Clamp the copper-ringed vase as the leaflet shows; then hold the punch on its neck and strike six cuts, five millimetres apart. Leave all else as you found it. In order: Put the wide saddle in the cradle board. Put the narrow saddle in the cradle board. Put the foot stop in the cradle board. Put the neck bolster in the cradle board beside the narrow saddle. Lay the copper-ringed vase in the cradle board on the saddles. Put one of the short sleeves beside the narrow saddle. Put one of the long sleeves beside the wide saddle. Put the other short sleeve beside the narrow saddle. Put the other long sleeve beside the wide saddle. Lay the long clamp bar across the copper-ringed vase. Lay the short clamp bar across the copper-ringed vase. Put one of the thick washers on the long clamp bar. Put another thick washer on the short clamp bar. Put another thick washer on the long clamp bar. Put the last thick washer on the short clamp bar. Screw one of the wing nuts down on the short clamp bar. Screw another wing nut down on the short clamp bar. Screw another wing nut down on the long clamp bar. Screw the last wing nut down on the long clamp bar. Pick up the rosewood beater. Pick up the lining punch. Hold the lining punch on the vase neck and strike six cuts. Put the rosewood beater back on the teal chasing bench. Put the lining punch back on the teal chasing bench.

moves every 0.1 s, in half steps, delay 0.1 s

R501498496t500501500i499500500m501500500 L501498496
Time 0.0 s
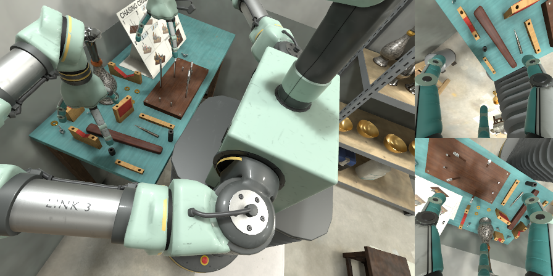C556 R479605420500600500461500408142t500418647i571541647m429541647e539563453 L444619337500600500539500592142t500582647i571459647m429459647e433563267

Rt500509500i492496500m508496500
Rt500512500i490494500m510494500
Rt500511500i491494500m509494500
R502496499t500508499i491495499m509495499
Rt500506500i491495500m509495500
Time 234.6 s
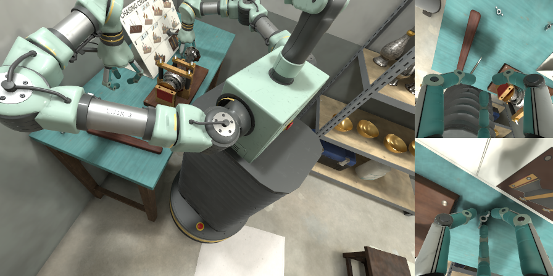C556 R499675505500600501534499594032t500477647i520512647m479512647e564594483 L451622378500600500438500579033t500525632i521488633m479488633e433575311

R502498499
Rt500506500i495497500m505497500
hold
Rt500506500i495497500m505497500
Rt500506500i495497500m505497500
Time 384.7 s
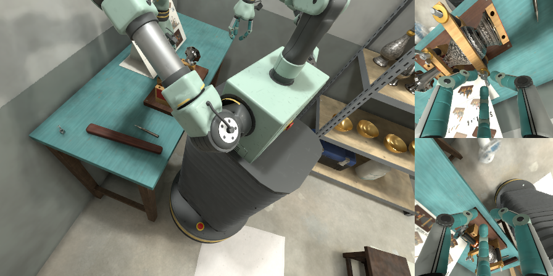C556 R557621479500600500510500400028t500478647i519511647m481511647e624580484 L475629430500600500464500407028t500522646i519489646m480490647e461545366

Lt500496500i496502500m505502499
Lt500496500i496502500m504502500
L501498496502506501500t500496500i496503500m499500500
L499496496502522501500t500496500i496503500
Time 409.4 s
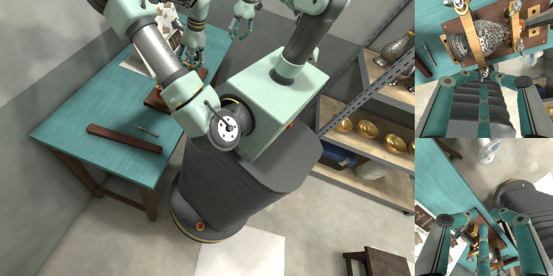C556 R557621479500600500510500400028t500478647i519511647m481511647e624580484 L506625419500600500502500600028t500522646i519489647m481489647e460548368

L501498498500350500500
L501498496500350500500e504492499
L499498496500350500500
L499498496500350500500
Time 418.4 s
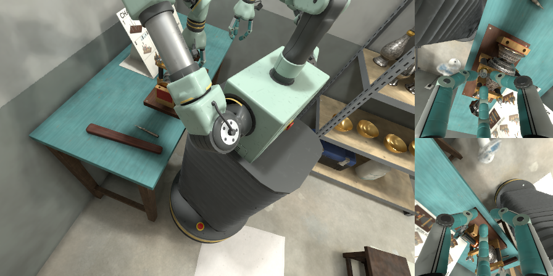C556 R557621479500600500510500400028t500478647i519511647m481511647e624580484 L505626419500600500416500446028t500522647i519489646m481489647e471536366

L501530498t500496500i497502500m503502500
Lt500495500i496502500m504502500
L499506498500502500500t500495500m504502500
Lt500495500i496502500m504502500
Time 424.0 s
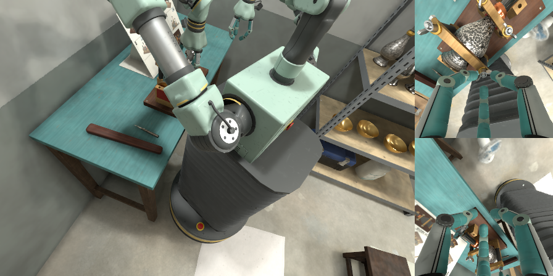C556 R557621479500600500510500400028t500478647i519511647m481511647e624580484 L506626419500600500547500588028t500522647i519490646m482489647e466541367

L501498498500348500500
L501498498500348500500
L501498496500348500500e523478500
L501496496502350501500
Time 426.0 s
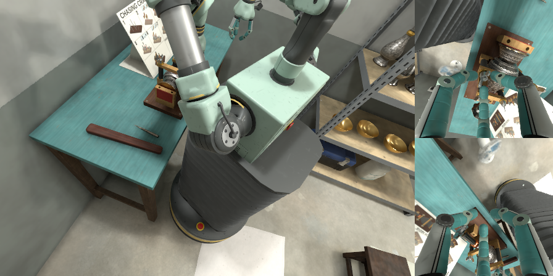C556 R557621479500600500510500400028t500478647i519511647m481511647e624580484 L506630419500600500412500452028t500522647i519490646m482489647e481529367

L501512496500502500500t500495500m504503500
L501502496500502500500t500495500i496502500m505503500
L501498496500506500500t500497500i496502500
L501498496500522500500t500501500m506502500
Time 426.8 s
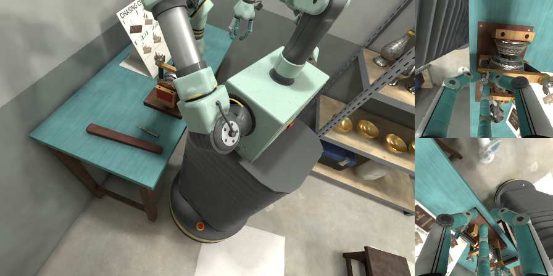C556 R557621479500600500510500400028t500478647i519511647m481511647e624580484 L506633420500600500401500483017t500518647i514492647m486496648e479532369

L500498494500642500500t500499499i498501499m507500497
L502500494500644500500t500493497i491505496m513503493
L500500494500644500500t500488495i485509492m519506489
L500498494500644500500t500487494i481511489m523508486e476524506
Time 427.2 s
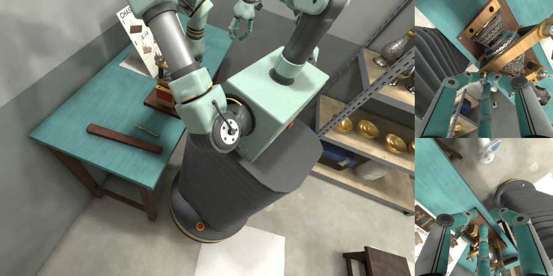C556 R557621479500600500510500400028t500478647i519511647m481511647e624580484 L506633420500600500420500560012t500514645i513492647m488498648e473537369

L497498495500644500500i482511489
L497498495500644500500
L499498496500644500500i484512489m523504487
L499498498502644501500m524502487
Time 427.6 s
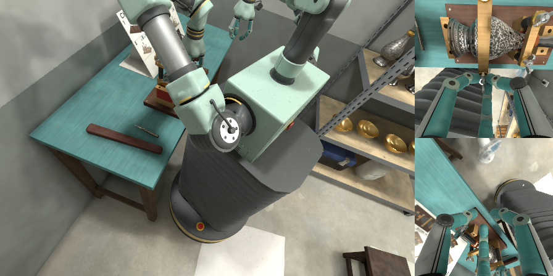C556 R557621479500600500510500400028t500478647i519511647m481511647e624580484 L506633419500600500491500600011t500512645i511491646m488503647e469540369

L499498498502644501500i485514489m524500487
L499498498502644501500m524499488
L499498498500644500500i486515490m525498488e493514504
L499498498500644500500
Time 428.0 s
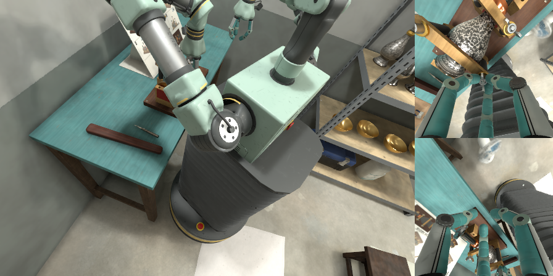C556 R557621479500600500510500400028t500478647i519511647m481511647e624580484 L506633419500600500568500574010t500512645i511490646m488503646e465544370

L498498499500644500500i486516489m525497488
L498498499502644501500
L498498499502646501500i487517489m526494488
L498498499502646501500i488518489m526491489
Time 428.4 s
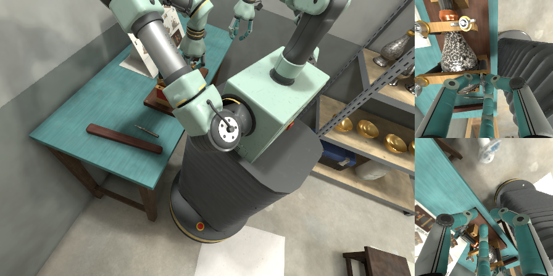C556 R557621479500600500510500400028t500478647i519511647m481511647e624580484 L506633419500600500600500499009t500512644i510490646m490505645e464546370

L498498499502646501500m518500491
L499498502500644500500e497508503
L499498502500644500500
L502498501500644500500i488518489m518498491
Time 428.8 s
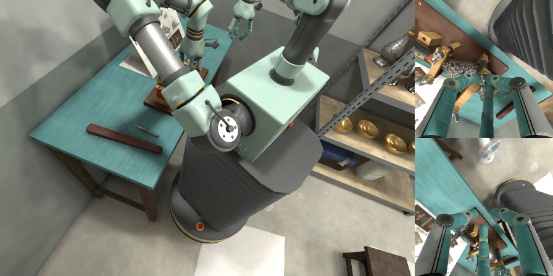C556 R557621479500600500510500400028t500478647i519511647m481511647e624580484 L505633419500600500566500425009t500512644i510491646m491507644e462548370

L502498501500636500500
L502498499500598500500
L502498499500554500500i489519490m518497493
hold
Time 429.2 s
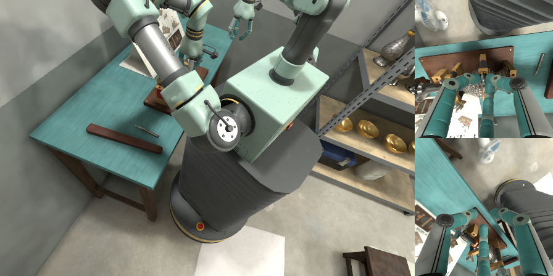C556 R557621479500600500510500400028t500478647i519511647m481511647e624581484 L505633419500600500502500400009t500512645i510491645m491507644e462549370

hold
hold
L502492499t500492496i489512492m511501494
L504484499t500497499i497505498m505499499
L504466499t500501500i501500500m499499500
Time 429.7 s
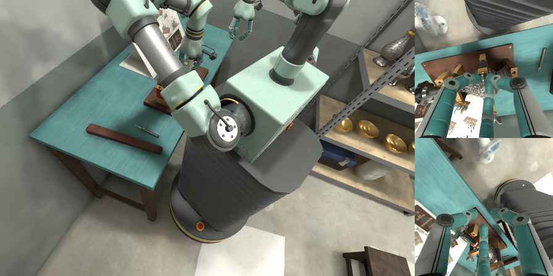C556 R557621479500600500510500400028t500478647i519511647m481511647e624581484 L505633419500600500497500400010t500512645i511491646m491508644e462549370

L502452499502496501500t500502500i502499500m498498501
L501458498502486501500t500504500i503497500m497497500
L499476496500466500500t500508501i506497501m489490501
L499492496500428500500t500506501i506498501m491486502e506490500
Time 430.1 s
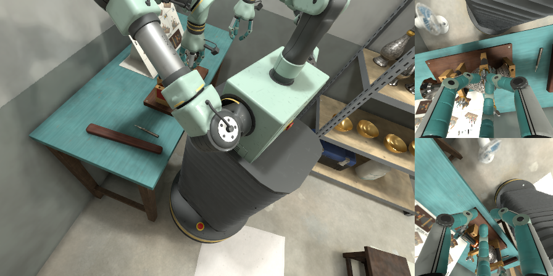C556 R557621479500600500510500400028t500478647i519511647m481511647e624581484 L506627420500600500499500400013t500515645i512490646m489507645e463546368

L499498498500390500500t500504501m494486502e510490503
L501498498500364500500t500502501i503500500m498491501
L501498496501352498500m499495500
L501498496501350498500e511488499
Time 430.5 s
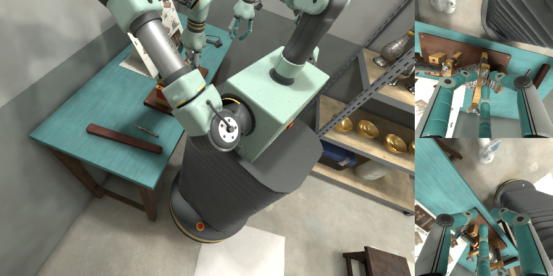C556 R557621479500600500510500400028t500478647i519511647m481511647e624580484 L505627419500600500550500413026t500521646i518489646m481492646e464544368

L499498496502348501500
L499498496500348500500
L501498498500350500500
L501498498500350500500
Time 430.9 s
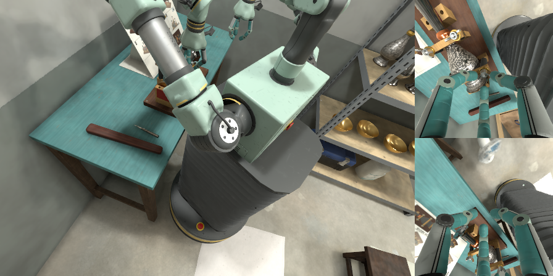C556 R557621479500600500510500400028t500478647i519511647m481511647e624580484 L505626419500600500599500483028t500522647i519489646m481490646e466541367

L501498498500350500500
L501496496500348500500e521480499
L501498496502348501500
L499498496500348500500
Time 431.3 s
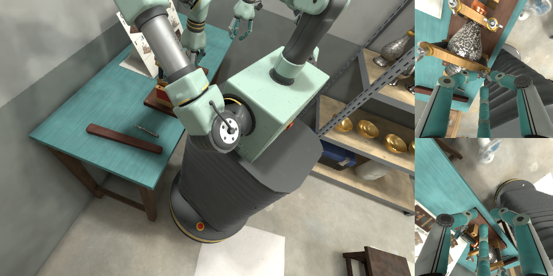C556 R557621479500600500510500400028t500478647i519511647m481511647e624580484 L506626420500600500576500565028t500522647i519489646m481490646e468539367

L501498496500350500500
L501498498500350500500e529476502
L501498498500350500500
L501498498500350500500
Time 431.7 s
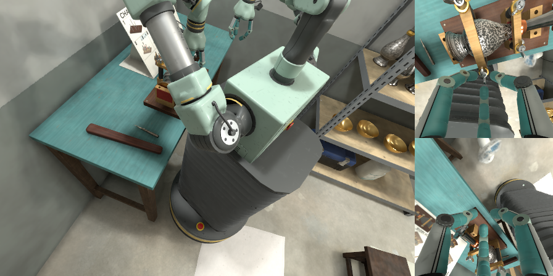C556 R557621479500600500510500400028t500478647i519511647m481511647e624580484 L506627419500600500499500600028t500522647i519489646m481490646e472535366

L501496496500350500500
L499496496500350500500e546472500
L499496496500348500500
L499498496500348500500
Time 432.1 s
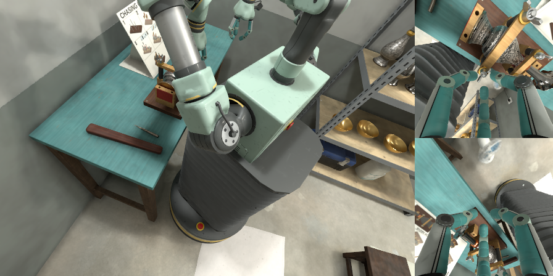C556 R557621479500600500510500400028t500478647i519511647m481511647e624580484 L506626419500600500423500563028t500522647i519489646m481490646e479530366

L501498498500348500500
L501498498500350500500
L501498498500358500500
L501498496500398500500
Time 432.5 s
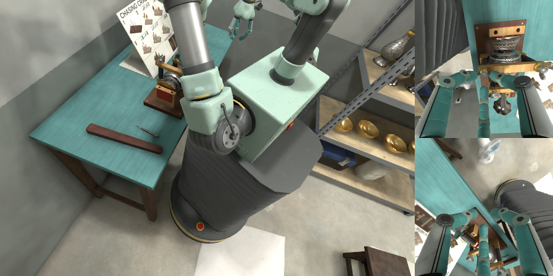C556 R557621479500600500510500400028t500478647i519511647m481511647e624580484 L506627419500600500402500480028t500522647i519489646m481490646e488524366

hold
hold
hold
L499498498
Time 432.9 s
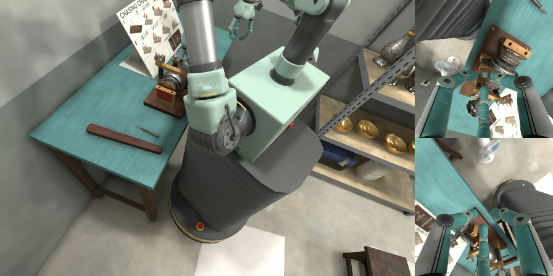C556 R557621479500600500510500400028t500478647i519511647m481511647e624580484 L506626419500600500420500440028t500522647i519489646m481490646e494522366

L499498498500492500500
L499496498500452500500
L499500496500412500500
L499522496502414501500
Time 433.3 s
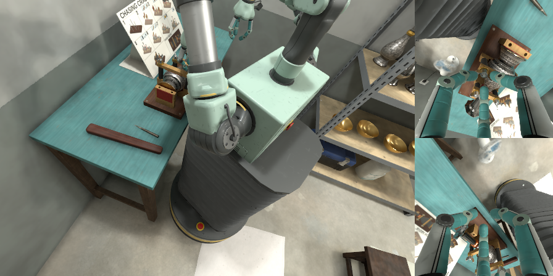C556 R557621479500600500510500400028t500478647i519511647m481511647e624580484 L505627419501600500425500434028t500522647i519489646m481490646e495522366

L501542496502444501500t500496500i497502500m503501500
L501542496t500495500m504501500
Lt500495500i496502500
L499506498500500500500t500495500i496502500m504502500
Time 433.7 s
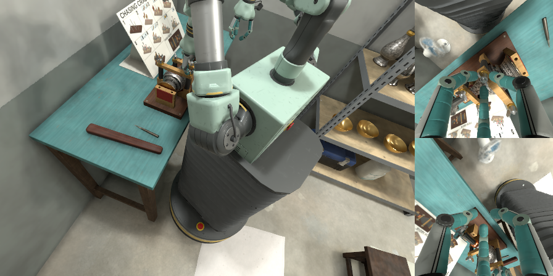C556 R557621479500600500510500400028t500478647i519511647m481511647e624580484 L506632419500600500455500411023t500519647i517490646m482490646e501522370

L499498496500506500500t500495500i496502500
L501498496500524500500t500499500i496503500m503502500
L501498496500548500500t500499500i499501500m500501500
L501498498500584500500t500494497i494505496m507504497
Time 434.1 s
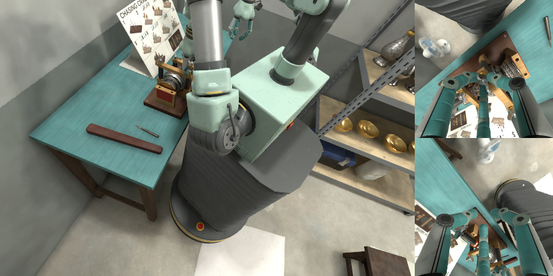C556 R557621479500600500510500400028t500478647i519511647m481511647e624580484 L505633419500600500452500412017t500515647i514491647m485491647e500523370

L499498498500618500500t500488494i488509492m512507493
L499498498500640500500t500487493i487511491m514508492
L499498496500648500500t500490495i492509495m509506495
L499498496502648501500
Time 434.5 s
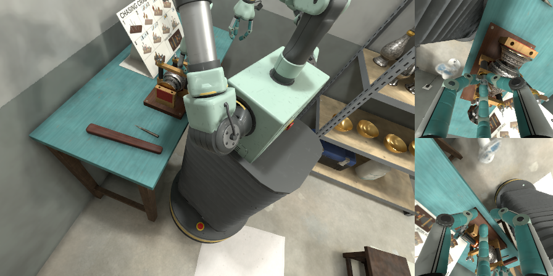C556 R557621479500600500510500400028t500478647i519511647m481511647e624580484 L506633419500600500411500454011t500513646i510490645m489493645e492525370

L499498496502650501500
L499498498502650501500t500490495i493510494m510506494
L499498498500650500500
L499498498500650500500i493510495
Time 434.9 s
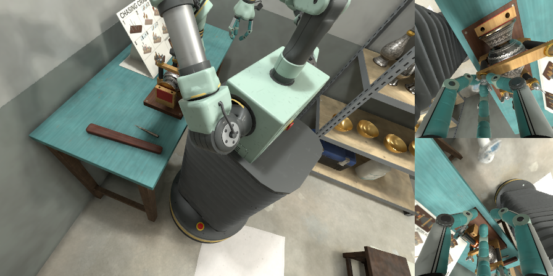C556 R557621479500600500510500400028t500478647i519511647m481511647e624580484 L506633419500600500407500538011t500514646i509490645m488493645e481530369

L499498498500650500500
L499498498502650501500t500489494i492512494m511507493
L501498498502650501500t500487494i490513493m513508492e472526505
L501498498500650500500t500486493i490513492m514509491
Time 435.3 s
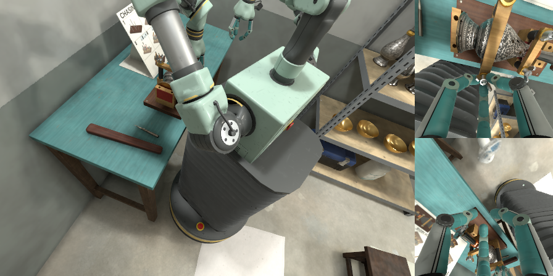C556 R557621479500600500510500400028t500478647i519511647m481511647e624580484 L505633419500600500469500595011t500513646i509490645m488493645e474536369

L501498498500650500500
L501498498500650500500
L501498498500650500500t500488494i493512494m511507493
L501498498500652500500t500487493i492513493m513508492e482520503
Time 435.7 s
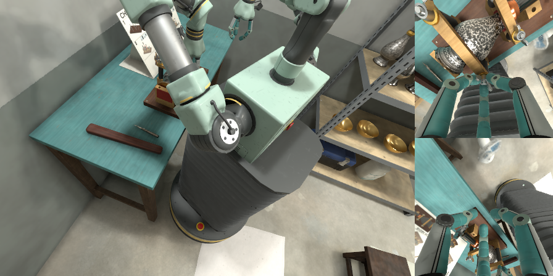C556 R557621479500600500510500400028t500478647i519511647m481511647e624580484 L505633419500600500553500585011t500513646i509490645m488494645e469540369

L501498498500652500500t500486493i491514493
L501498498500652500500t500490495i496511496m509505495
L501498498500650500500
L501498498500650500500t500488494i494513494m511506493
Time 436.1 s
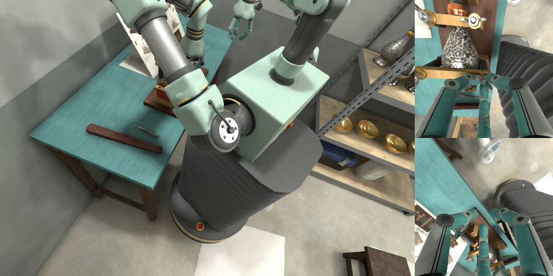C556 R557621479500600500510500400028t500478647i519511647m481511647e624580484 L505633419500600500599500513011t500514646i509490645m488494645e466543370

L501498496500650500500t500486493i492514493m513508492e489514503
L501498496500652500500t500488493i494513494m511507493
L501498496500652500500t500489495i496512496m509505495
L501498496500652500500i497511496m508505495
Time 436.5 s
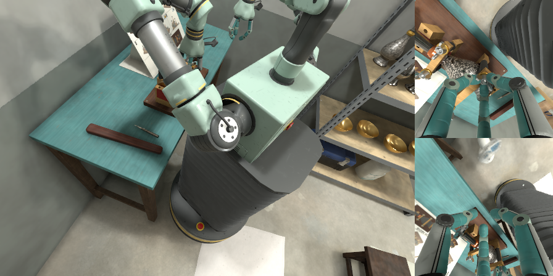C556 R557621479500600500510500400028t500478647i519511647m481511647e624580484 L505633419500600500574500433011t500514646i509491645m489494645e464545370

L501498496500642500500
L501498496500602500500i497512496
Lt500488494i497513496m509504495
L499498496500518500500t500487493i496515494m511505493
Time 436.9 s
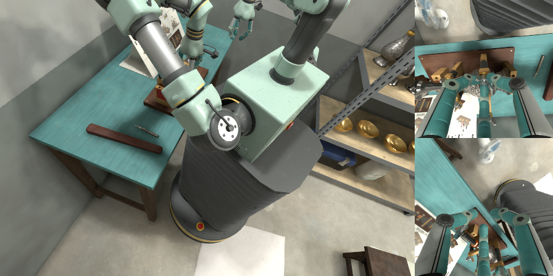C556 R557621479500600500510500400028t500478647i519511647m481511647e624580484 L505633420500600500502500400011t500514646i508490645m488495645e462547370

Lt500486492i495516493m513506492
Lt499485492i494517493m514507492
Lt500489494i493509495m510505494
L501492496t500496499i498504499m503502499
L501484496t500501500i501500500m499500500
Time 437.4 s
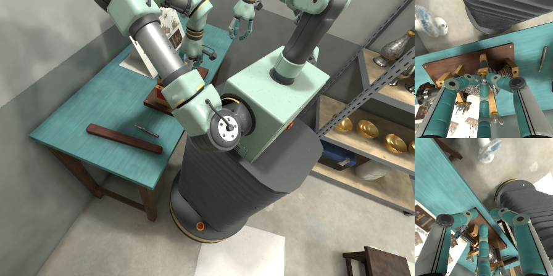C556 R557621479500600500510500400028t500478647i519511647m481511647e624580484 L505633419500600500495500400011t500514646i508489645m488494645e462548370

L501466496t500502500i502500500m498499500e509480490
L501454496t500503500i504499500m497498500
L501460496500488500500t500505500i505499500m496498500
L501476496500468500500t500506500i508500501m496497501
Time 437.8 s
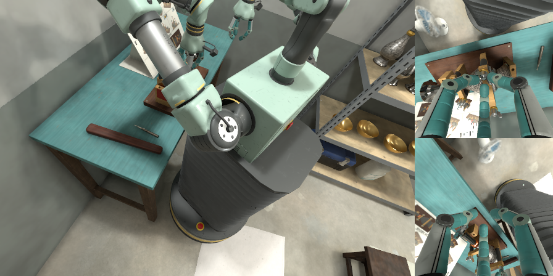C556 R557621479500600500510500400028t500478647i519511647m481511647e624580484 L505628419500600500494500400017t500517647i511488645m486493645e463545368

L499492498500430500500i506501501m497497501
L499498498500394500500i505501501m497497501
L499500498500368500500m498498501e512488501
L501498496500358500500
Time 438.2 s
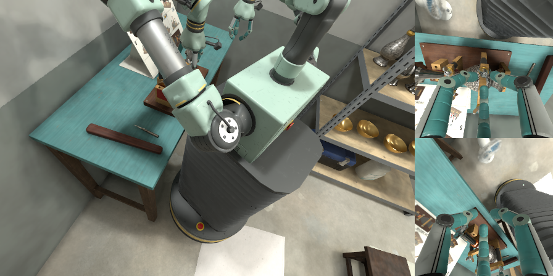C556 R557621479500600500510500400028t500478647i519511647m481511647e624580484 L505627419500600500536500407026t500522646i517489646m482490646e464543367

L501496496502354501500
L501496496502354501500
L501498496502354501500i501500500e516484500
L501498498500354500500
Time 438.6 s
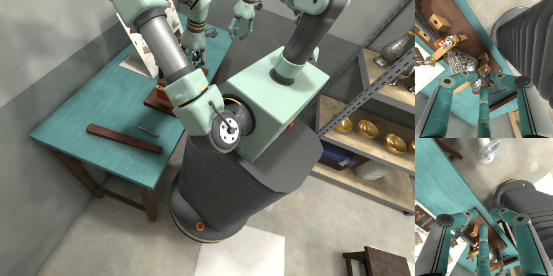C556 R557621479500600500510500400028t500478647i519511647m481511647e624580484 L505627419500600500594500465027t500522646i518489646m481489646e467540367

L501498498500354500500
L499498498500362500500e519482499
L501498496502400501500
hold
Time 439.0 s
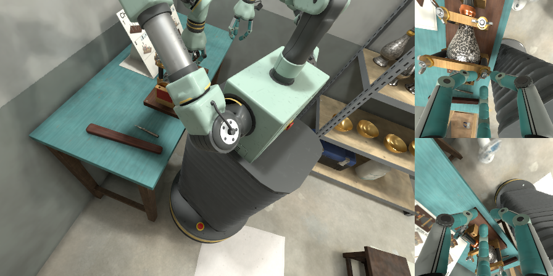C556 R557621479500600500510500400028t500478647i519511647m481511647e624580484 L505627419500600500589500545028t500522646i519489646m481489646e470537367

L501498496
hold
hold
L499508498501472498500
L499518496501450498500
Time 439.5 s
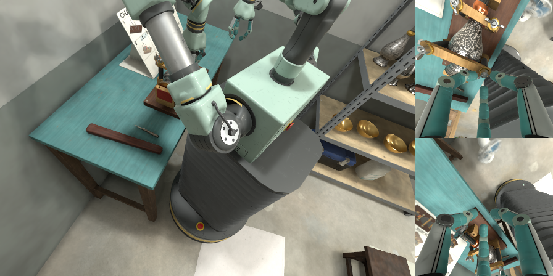C556 R557621479500600500510500400028t500478647i519511647m481511647e624580484 L505627419500600500582500557028t500522646i519489646m481489646e471536366

L501530496500450500500
L501534496t500496500i497502500m503502500
L501526498m504502500
Lt500495500i497502500m504502500
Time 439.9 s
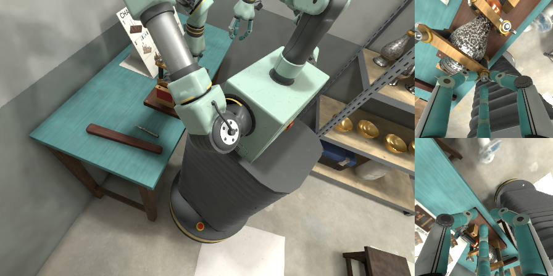C556 R557621479500600500510500400028t500478647i519511647m481511647e624580484 L505631419500600500566500575027t500521646i518489646m482490646e472537368

Lt500495500i496502500m504502500
L501498496500506500500t500495500i496502500m504502500
L501498496500524500500t500495500i496502500m504503500
L501498496500544500500t500494500i501500500m500500499
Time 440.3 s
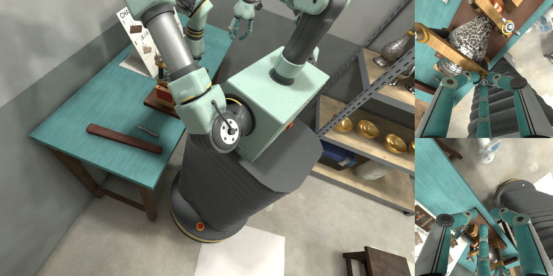C556 R557621479500600500510500400028t500478647i519511647m481511647e624580484 L505633419500600500566500575017t500516647i515491647m486492647e471538369

L499498496500562500500t500494499i501500500m500500499
L500500494500572500500t500492499
L500500492500576500500t500492498e489512503
L501500490498574499500t500491498m502500499e491512504
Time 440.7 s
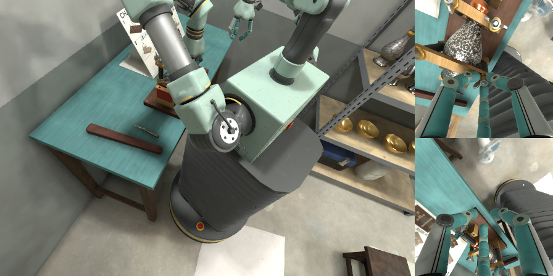C556 R557621480500600500510500400028t500478647i519511647m481511647e624580484 L505633420500600501585500553017t500514648i515492647m484491647e470539369

L499500487498554499500t500493497i497502499m506502498
Lt500488494i490506495m513506494
Lt500483491i484509491m519510490
Lt500482490i485508491m521511489
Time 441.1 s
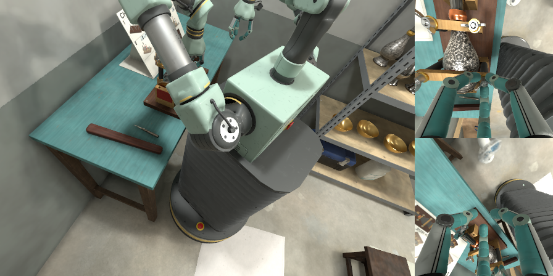C556 R557621480500600500510500400028t500478647i519511647m481511647e624580484 L506633421500600501598500522014t500512649i512494645m483491647e469540369

L497500487i489506493m520510489
L497500487498506501500
L497500487498530501500
L497500487498554501500
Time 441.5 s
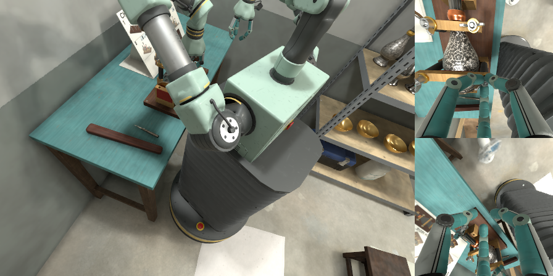C556 R557621480500600500510500400028t500478647i519511647m481511647e624580484 L506633421500600501598500520009t500511648i508497643m484492647e469540369

L497500487500560500500
L497500487500550500500
L495500486500530500500
hold
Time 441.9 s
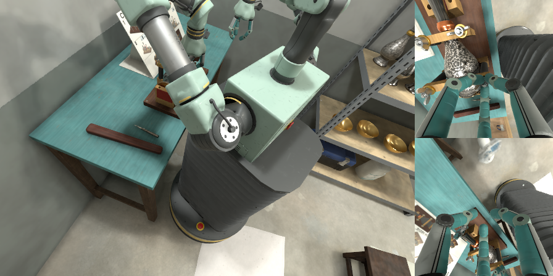C556 R557621480500600500510500400028t500478647i519511647m481511647e624580484 L506633421500600501600500492009t500510648i507497643m483493647e467542369

hold
hold
L494500486498474499500t500488494i493504496m516507492
L494500486498452499500t500496498i498501499m506502498
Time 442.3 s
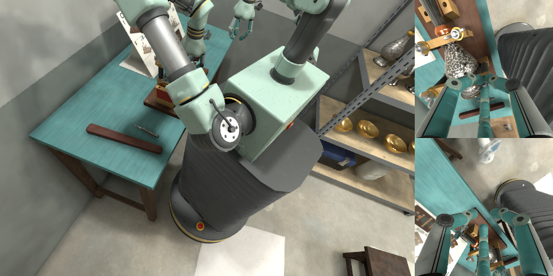C556 R557621480500600500510500400028t500478647i519511647m481511647e624580484 L506633421500600501599500486009t500510648i507496643m483493647e467542369

L495500486498452499500t500501500i501500500m499500500
Lt500502500i501498500m497500500
Lt500502499i501497499m495499500
Lt500503499i502496500m495498500
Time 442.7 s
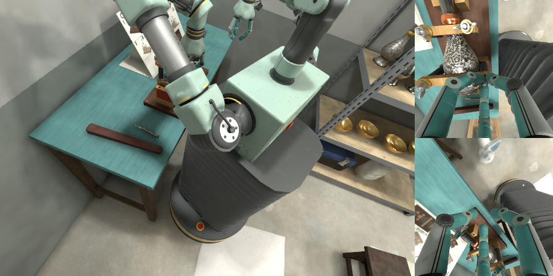C556 R557621479500600500510500400028t500478647i519511647m481511647e624580484 L506633420500600501600499509013t500514648i510497644m483492647e467541369

Lt500510499i509492502m495496500
Lt500511499i511492503m499497500
Lt500510499i507495502m502499500
Li502499501
